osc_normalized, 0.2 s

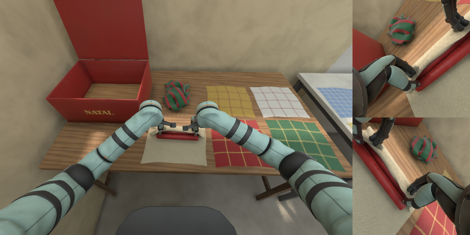R 486 -87 837, -20 -2 -98, 97 12 -20, 18, tips 12 24 104, 17 56 105, 4 55 106. L 495 72 837, -19 1 -98, -98 3 19, 18, tips 12 -24 105, 18 -54 105, 3 -55 105. Base. Head 0 46. Camera 122 0 1395, 63 0 -78, 0 -100 0

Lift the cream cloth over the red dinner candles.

[-0.008, 0.000, 0.001, 0.000, 0.000, 0.000, 0.54, 0.000, 0.000, 0.000, 0.002, -0.007, 0.000, 0.000, 0.000, 0.000, -0.006, 0.000, 0.002, 0.000, 0.000, 0.000, 0.56, 0.000, 0.000, 0.000, 0.000, 0.000, 0.000, 0.000, 0.000, 0.000, 0.000, 0.000, 0.000, 0.000, 0.000]
